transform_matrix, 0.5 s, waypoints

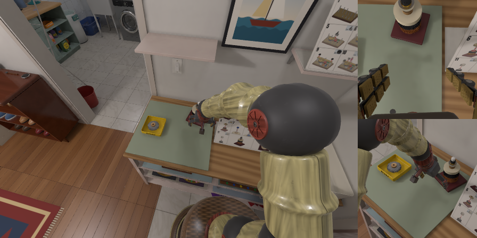R 577 80 1032, 37 -4 -93, -11 -99 0, 112. Camera 51 196 1769, 60 2 -80, 4 -100 0
matrix: 0.922 -0.113 0.369 0.577 -0.105 -0.994 -0.042 0.080 0.372 0.000 -0.928 1.032; gripper: 0.112

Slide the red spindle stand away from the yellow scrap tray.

done
